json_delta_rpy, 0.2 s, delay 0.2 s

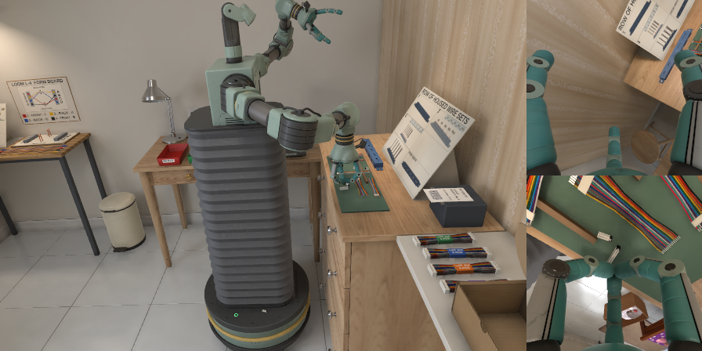R 399 -294 987, 0 0 -100, 14 -99 0, 2, tips 0 -9 132, 7 5 132, -7 4 132. L 408 246 1430, 77 -40 -49, -56 -79 -25, 142, tips 0 82 147, 71 -41 147, -71 -41 147. Base. Camera 228 -1411 1588, -9 89 -45, 99 5 -9

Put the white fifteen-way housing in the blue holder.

{"right": {"grip": 0.13}}
